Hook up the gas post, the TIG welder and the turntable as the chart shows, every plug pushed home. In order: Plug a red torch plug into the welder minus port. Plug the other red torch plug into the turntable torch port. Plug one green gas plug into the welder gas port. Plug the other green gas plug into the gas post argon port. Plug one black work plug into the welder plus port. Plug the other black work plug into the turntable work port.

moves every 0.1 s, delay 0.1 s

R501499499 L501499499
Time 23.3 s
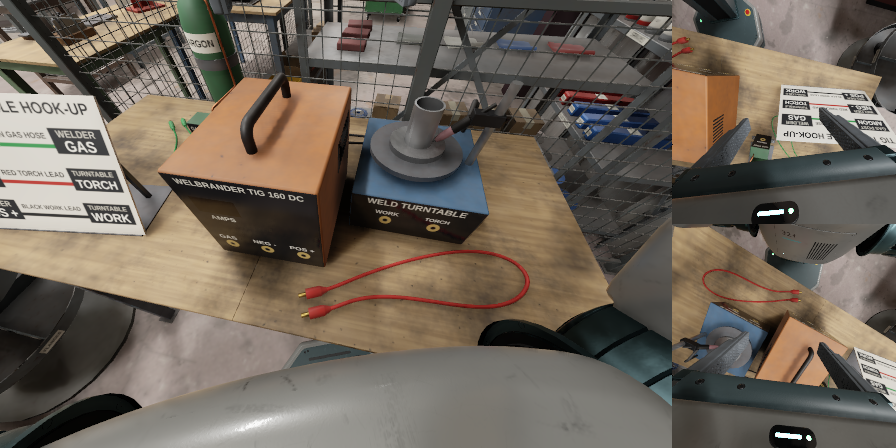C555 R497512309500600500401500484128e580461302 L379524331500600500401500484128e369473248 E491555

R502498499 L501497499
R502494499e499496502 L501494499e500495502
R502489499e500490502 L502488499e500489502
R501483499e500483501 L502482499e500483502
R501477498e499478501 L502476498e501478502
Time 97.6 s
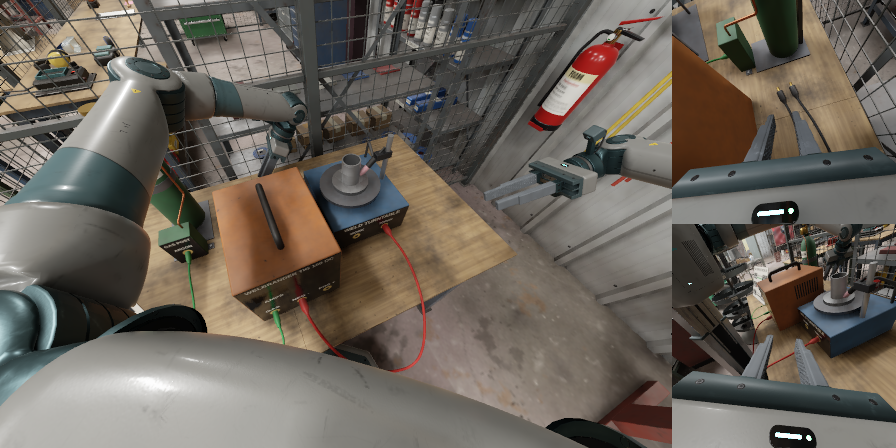C555 R598608342410539483500540592040e651547274 L432644395448582476469508595032e416551353 E514555

R509491506500498499500 L469540487501482510500
R507493506500498499500 L475534488501485508500
R505494503 L483523491501490505500
R502496501
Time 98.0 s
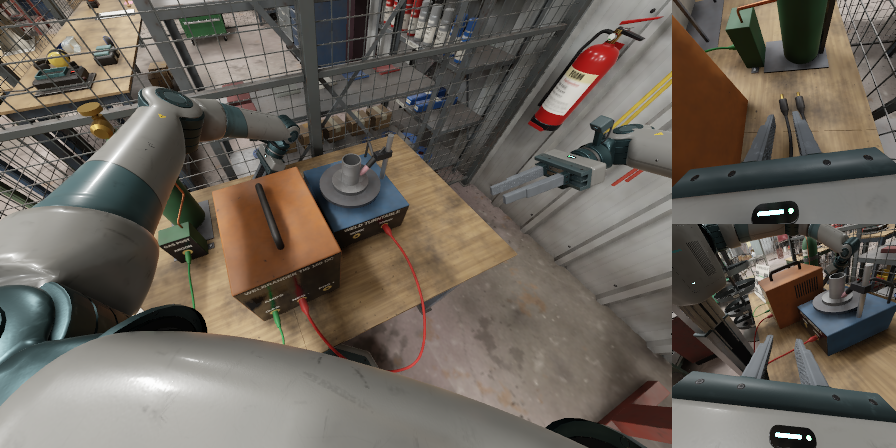C555 R601605344411541481499540592040e649546278 L422658391445576465448502585032e418563353 E514555

L496503497501498501500
hold
hold
hold
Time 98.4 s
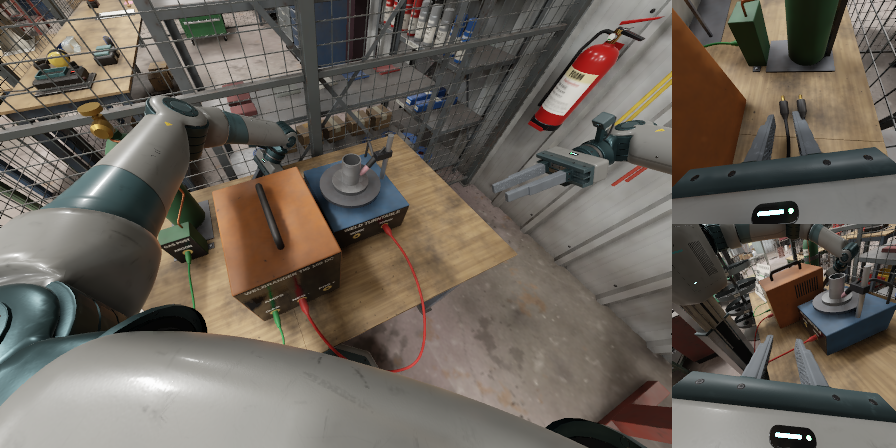C555 R602604345411541480498540592040e649546279 L420661390445574463444500583032e418566352 E514555

hold
hold
R500499498 L500499499
L501499499
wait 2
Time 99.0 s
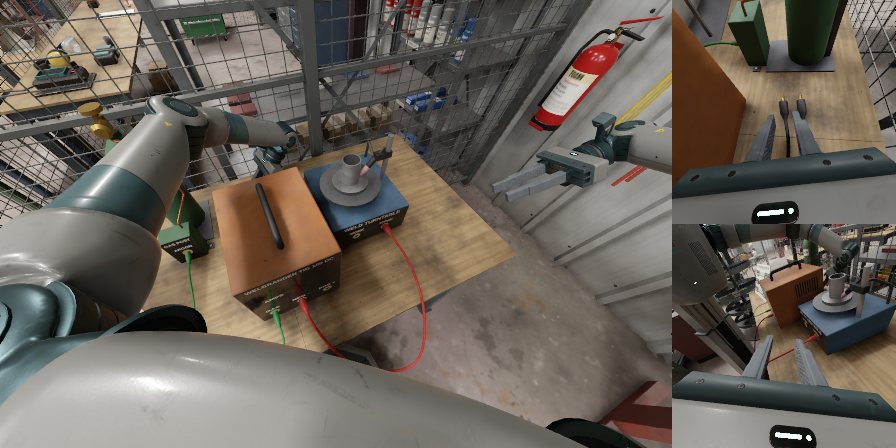C555 R602604345411541480498540592040e649546279 L420661390445574463444500583032e419566352 E514555

hold
L498500498
L494506495499500501500
L488513492498500502500
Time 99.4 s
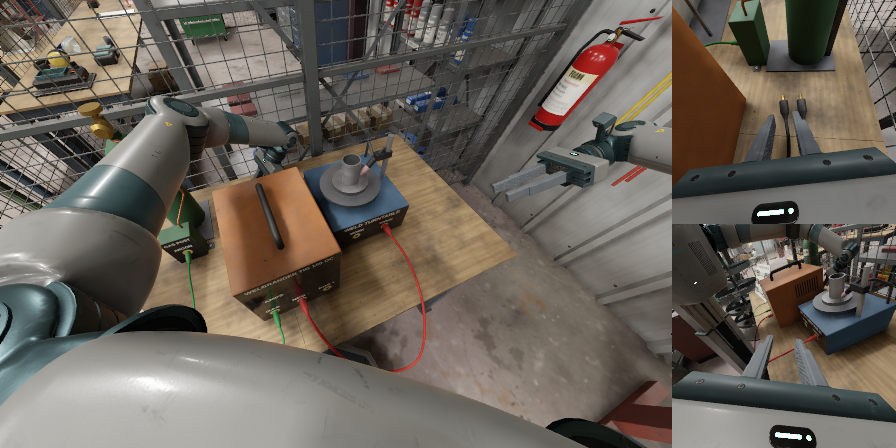C555 R602604345411541480498540592040e649546278 L420661390445574463444500583032e419566352 E514555

L482521488
L479525486498501502500e499516496
L479524486499501502500
L483519488
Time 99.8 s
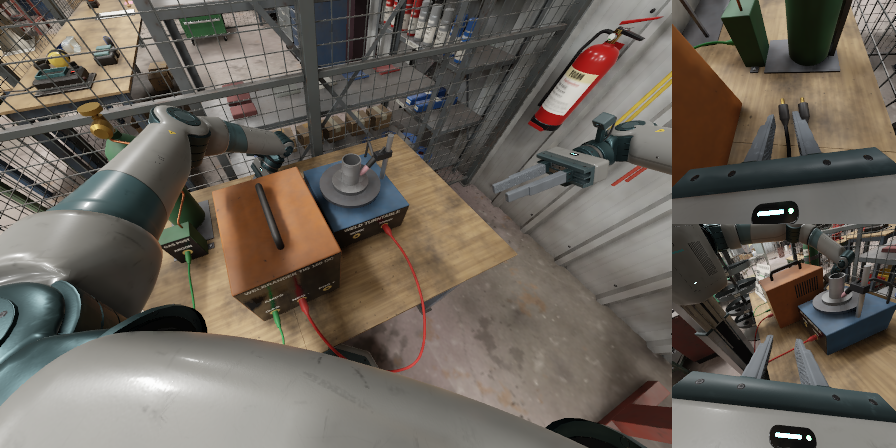C555 R602604345411541480498540592040e649546278 L414668386443572461444500583032e417570351 E514555

L488514491
L491509493
L495505495
L497502497
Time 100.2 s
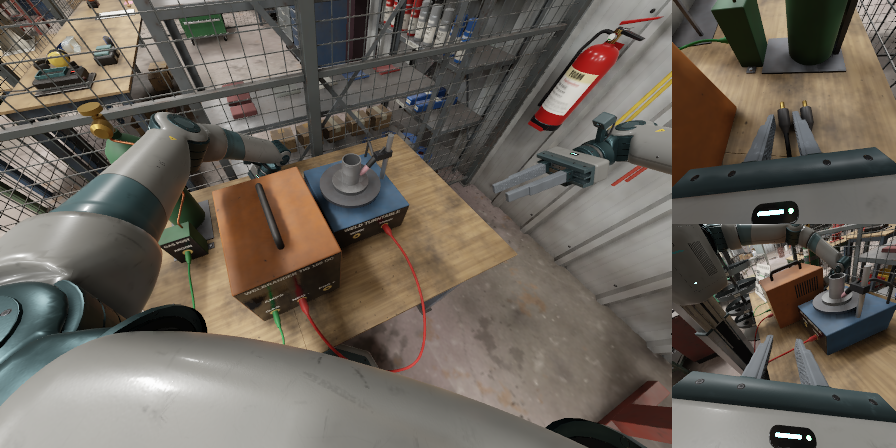C555 R602604345411541480498540592040e649546279 L410673384442571461445500583032e416573350 E514555

hold
hold
L499499499500500500468
hold
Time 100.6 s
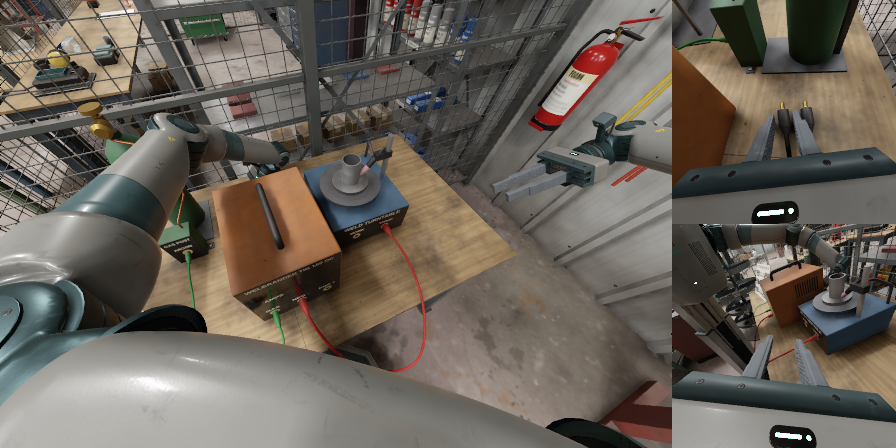C555 R602604345411541480498540592040e649546279 L410674383442572461445500583030e415573350 E514555

hold
hold
L502493500
L505482502
